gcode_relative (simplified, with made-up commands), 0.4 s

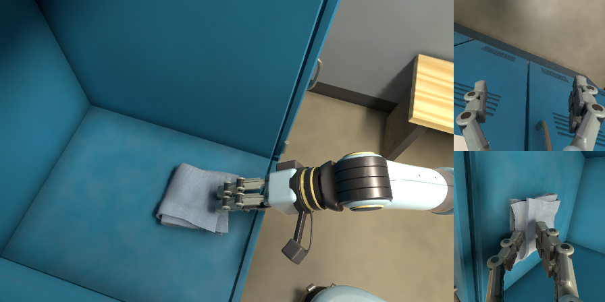R 512 -310 1051, 77 -11 -63, 62 -7 78, 20. L 501 241 879, 0 0 -100, 0 100 0, 104. Camera 540 -108 1636, -5 -46 -89, -100 4 3

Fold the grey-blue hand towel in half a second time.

T1 G91 G1 X5.8 Y7.2 Z0.0 A1.4 B11.8 C-3.1 S19.8
